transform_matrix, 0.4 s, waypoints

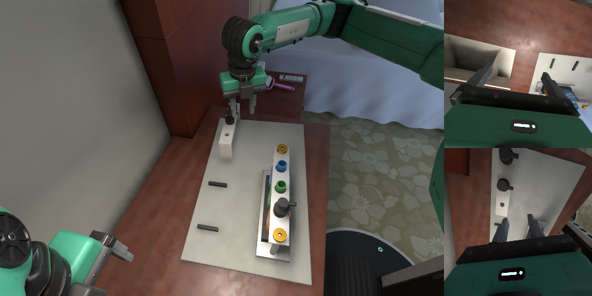R 569 -249 983, 0 0 -100, -89 -45 0, 42. L 663 252 1062, 0 0 -100, 0 -100 0, 110. Camera 472 227 1414, 22 -59 -78, -96 -26 -7
right matrix: 0.447 -0.895 -0.001 0.569 -0.895 -0.447 -0.004 -0.249 0.004 0.002 -1.000 0.983; gripper: 0.042
left matrix: 1.000 0.001 -0.002 0.663 0.001 -1.000 0.001 0.252 -0.002 -0.001 -1.000 1.062; gripper: 0.110

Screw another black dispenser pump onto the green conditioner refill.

right matrix: 0.888 -0.461 0.002 0.608 -0.461 -0.888 -0.003 -0.322 0.003 0.002 -1.000 0.973
left matrix: 1.000 0.001 -0.001 0.663 0.001 -1.000 0.001 0.252 -0.001 -0.001 -1.000 1.062
